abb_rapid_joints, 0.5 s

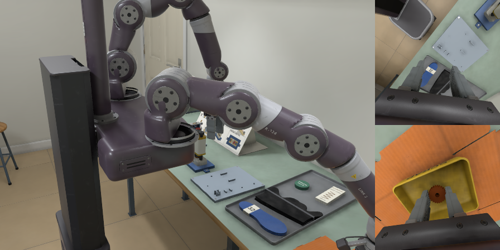R joints 39 96 6 36 1 42 -20, 459 -515 35, 0 1 -100, 33 94 1, 34. L joints -22 14 42 104 2 20 -39, 355 64 271, 0 -1 -100, 86 51 -1, 55. Torso joints 917. Base. Camera -274 -894 742, 44 82 -36, 88 -47 1
T_ROB_R: MoveAbsJ [39.4,96.1,5.8,36.0,0.5,42.3,-20.2], vmax, fine, tool0;
T_ROB_R: g_MoveTo 34.1;
T_ROB_L: MoveAbsJ [-22.2,13.8,41.6,104.0,2.1,20.2,-39.4], vmax, fine, tool0;
T_ROB_L: g_MoveTo 54.9;
Set_torso [916.9];
Set_base [0.0,0.0,0.0];

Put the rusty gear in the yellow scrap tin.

T_ROB_R: MoveAbsJ [39.4,99.9,4.0,32.7,0.5,43.4,-20.2], vmax, fine, tool0;
T_ROB_R: g_MoveTo 0.1;
T_ROB_L: MoveAbsJ [-22.3,13.9,41.5,103.8,2.0,20.4,-39.2], vmax, fine, tool0;
Set_base [0.1,0.2,0.0];
